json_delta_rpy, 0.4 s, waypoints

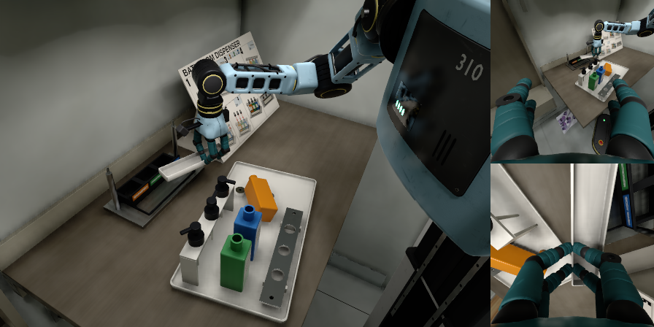R 384 -365 967, -2 -1 -100, 59 -81 -1, 0, tips 19 -5 130, 19 6 130, -19 6 130, -19 -6 130. L 326 283 1238, 37 -85 -37, -92 -37 -8, 112, tips 19 66 131, 19 -66 131, -19 -66 131, -19 66 131. Base. Camera 374 332 1506, -9 -77 -63, -100 7 5

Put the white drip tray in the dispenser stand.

{"right": {"position": {"x": 84.7, "y": -0.4, "z": -14.5}, "rotation": {"roll": 0.3, "pitch": -0.8, "yaw": 20.7}, "thumb": {"thumb_x": 0.0, "thumb_y": 28.0, "thumb_z": -20.0}, "index": {"index_x": 0.0, "index_y": -40.4, "index_z": -36.6}, "middle": {"middle_x": 0.0, "middle_y": -40.3, "middle_z": -36.6}, "ring": {"ring_x": 0.0, "ring_y": 39.9, "ring_z": -36.1}}, "left": {"position": {"x": -0.2, "y": -0.2, "z": 0.0}, "rotation": {"roll": -0.1, "pitch": 0.0, "yaw": -0.1}}, "base": {"forward": 0.2, "left": -0.3, "turn_left": 0.0}}
